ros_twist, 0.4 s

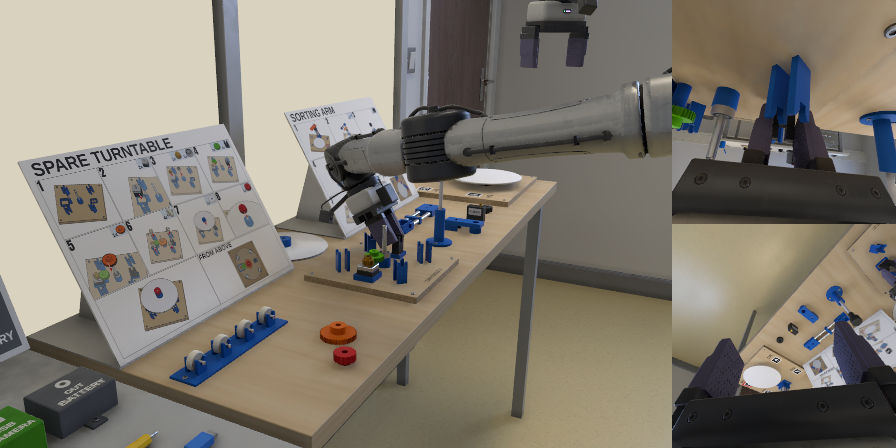R 532 101 1175, 0 0 -100, 0 100 0, 94. L 587 403 848, -40 -34 -85, 64 -77 0, 23. Base. Camera -443 905 1217, 90 -34 -29, -36 -93 -1

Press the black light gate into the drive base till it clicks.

right_twist: {linear: {x: 0.000, y: 0.000, z: 0.000}, angular: {x: 0.00, y: 0.00, z: 0.00}}
right_gripper: {position: 0.094}
left_twist: {linear: {x: 0.002, y: -0.001, z: -0.025}, angular: {x: 0.00, y: 0.00, z: 0.00}}
left_gripper: {position: 0.009}
cmd_vel: {linear: {x: 0.000, y: 0.000}, angular: {z: 0.000}}
